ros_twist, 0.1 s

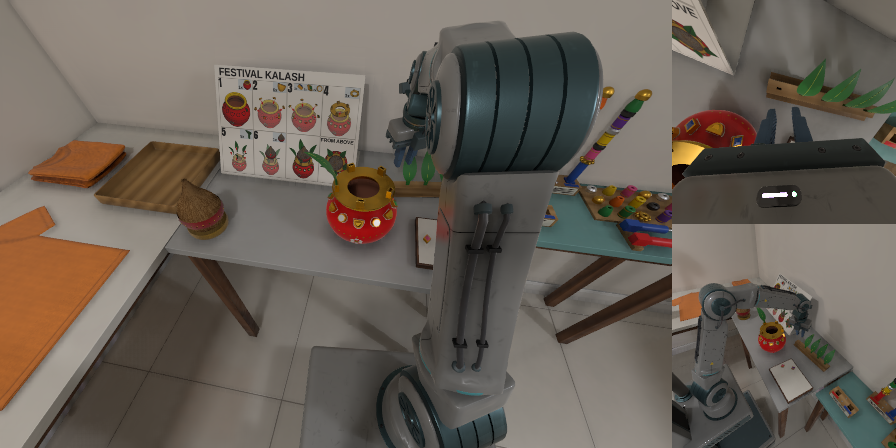R 580 19 129, 16 4 -99, 37 -93 3, 22. Base. Camera 0 155 558, 64 4 -77, 6 -100 0

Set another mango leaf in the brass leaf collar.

twist: {linear: {x: 0.023, y: -0.092, z: -0.138}, angular: {x: 0.07, y: -0.05, z: -0.81}}
gripper: {position: 0.022}
cmd_vel: {linear: {x: 0.000, y: 0.000}, angular: {z: 0.00}}
